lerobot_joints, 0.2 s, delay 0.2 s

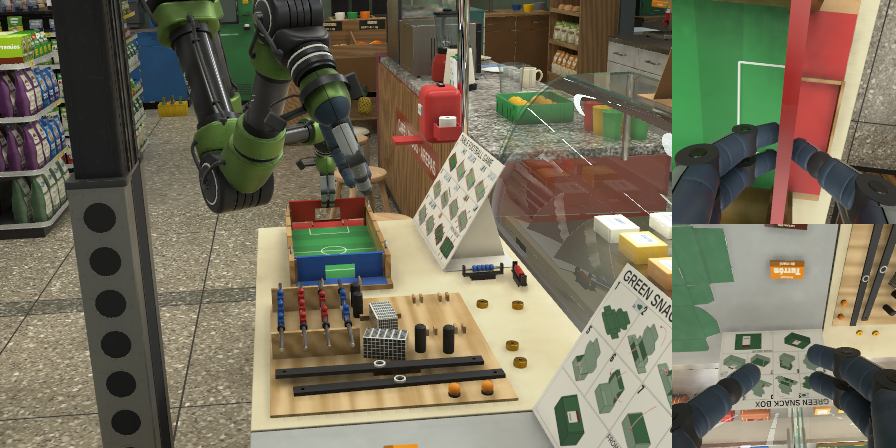R joints 64 27 121 0 -104 -150, 345 -664 1280, 35 2 -94, -6 100 0, 36, tips 0 -27 145, 12 26 147, -12 26 147. L joints 43 4 85 -29 -64 -126, 379 554 893, 1 -6 -100, 0 100 -6, 4, tips 0 12 144, 12 -10 146, -12 -10 146. Torso joints 797. Base. Camera 234 -1723 1559, 7 95 -31, 100 -8 -4
{"right_j1.pos": 64.4, "right_j2.pos": 26.8, "right_j3.pos": 120.7, "right_j4.pos": 0.4, "right_j5.pos": -103.5, "right_j6.pos": -150.2, "right_grip.pos": 28, "right_thumb_x.pos": 0.0, "right_thumb_y.pos": -26.7, "right_thumb_z.pos": 145.3, "right_index_x.pos": 11.5, "right_index_y.pos": 26.0, "right_index_z.pos": 146.6, "right_middle_x.pos": -11.5, "right_middle_y.pos": 26.0, "right_middle_z.pos": 146.6, "left_j1.pos": 43.0, "left_j2.pos": 3.9, "left_j3.pos": 84.6, "left_j4.pos": -28.9, "left_j5.pos": -64.5, "left_j6.pos": -125.7, "left_grip.pos": 3, "left_thumb_x.pos": 0.0, "left_thumb_y.pos": 11.6, "left_thumb_z.pos": 144.5, "left_index_x.pos": 11.5, "left_index_y.pos": -9.8, "left_index_z.pos": 146.2, "left_middle_x.pos": -11.5, "left_middle_y.pos": -9.9, "left_middle_z.pos": 146.2, "t1.pos": 796.5, "forward.pos": 0.0, "left.pos": 0.0, "turn_left.pos": 0.0}

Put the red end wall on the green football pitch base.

{"right_j1.pos": 64.4, "right_j2.pos": 26.8, "right_j3.pos": 120.7, "right_j4.pos": 0.4, "right_j5.pos": -103.5, "right_j6.pos": -150.2, "right_grip.pos": 28, "right_thumb_x.pos": 0.0, "right_thumb_y.pos": -27.0, "right_thumb_z.pos": 145.3, "right_index_x.pos": 11.5, "right_index_y.pos": 26.0, "right_index_z.pos": 147.1, "right_middle_x.pos": -11.5, "right_middle_y.pos": 26.0, "right_middle_z.pos": 147.1, "left_j1.pos": 42.9, "left_j2.pos": 4.4, "left_j3.pos": 80.4, "left_j4.pos": -29.9, "left_j5.pos": -61.1, "left_j6.pos": -123.5, "left_grip.pos": 0, "left_thumb_x.pos": 0.0, "left_thumb_y.pos": 7.7, "left_thumb_z.pos": 143.5, "left_index_x.pos": 11.5, "left_index_y.pos": -5.7, "left_index_z.pos": 145.2, "left_middle_x.pos": -11.5, "left_middle_y.pos": -5.8, "left_middle_z.pos": 145.2, "t1.pos": 796.6, "forward.pos": 0.0, "left.pos": 0.0, "turn_left.pos": 0.0}
